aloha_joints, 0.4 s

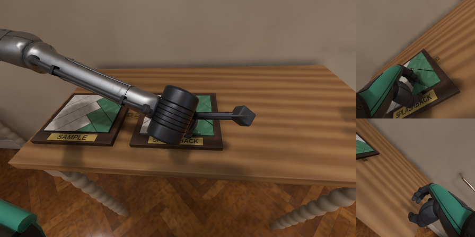R joints 88 83 -49 111 93 -78 9, 499 -335 175, 0 0 -100, 94 35 0, 32, tips 15 24 124, 24 70 126, 6 71 126, -10 40 66, -22 39 60. L joints 129 42 -115 139 55 -86 114, 437 95 33, 12 2 -99, -97 -22 -12, 25, tips 15 -26 124, 24 -66 126, 6 -66 125, -10 -42 56, -22 -41 51. Torso joints 173. Base. Head 17 34. Camera 178 26 356, 65 24 -72, 29 -96 -6
[2.244, 0.725, -2.006, 2.425, 0.966, -1.499, 1.982, 0.26, 0.015, -0.026, 0.124, 0.024, -0.066, 0.126, 0.006, -0.066, 0.125, -0.010, -0.042, 0.056, -0.022, -0.041, 0.051, 1.536, 1.440, -0.861, 1.940, 1.617, -1.369, 0.152, 0.33, 0.015, 0.024, 0.124, 0.024, 0.070, 0.126, 0.006, 0.071, 0.126, -0.010, 0.040, 0.066, -0.022, 0.039, 0.060, 0.173, 0.000, 0.000, 0.000, 0.299, 0.602]

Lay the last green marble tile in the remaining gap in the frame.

[2.244, 0.726, -2.006, 2.426, 0.966, -1.500, 1.982, 0.33, 0.015, -0.024, 0.124, 0.024, -0.072, 0.126, 0.006, -0.071, 0.125, -0.010, -0.041, 0.058, -0.021, -0.041, 0.051, 1.536, 1.440, -0.861, 1.940, 1.617, -1.369, 0.152, 0.33, 0.015, 0.023, 0.124, 0.023, 0.070, 0.126, 0.006, 0.071, 0.126, -0.010, 0.040, 0.066, -0.021, 0.039, 0.060, 0.173, 0.000, 0.000, 0.000, 0.298, 0.602]
